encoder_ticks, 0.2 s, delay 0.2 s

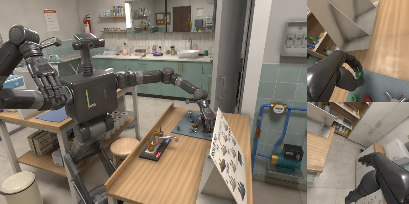R joints 139 65 -83 100 -82 106 -144, 369 -341 464, 0 0 -100, 100 0 0, 96, tips 15 -12 123, 21 106 124, 4 106 125, -13 107 122, -28 104 102. L joints 90 65 -103 74 114 -39 -32, 559 420 57, 5 -2 -100, -87 49 -5, 20, tips 15 -30 124, 24 -64 126, 6 -66 125, -10 -40 61, -21 -40 55. Torso joints 328. Base. Camera 1116 -592 703, -65 66 -37, 72 69 -4
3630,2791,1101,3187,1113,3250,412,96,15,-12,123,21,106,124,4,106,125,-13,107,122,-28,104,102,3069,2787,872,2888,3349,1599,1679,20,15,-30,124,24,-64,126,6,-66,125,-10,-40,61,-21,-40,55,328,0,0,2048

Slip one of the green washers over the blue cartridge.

3627,2794,1100,3191,1112,3247,413,96,15,-12,123,21,106,124,4,106,125,-13,107,122,-28,104,102,3172,2887,809,3196,3114,1613,1989,5,16,-39,122,23,-59,125,6,-62,123,-10,-40,58,-21,-40,53,330,0,0,2048
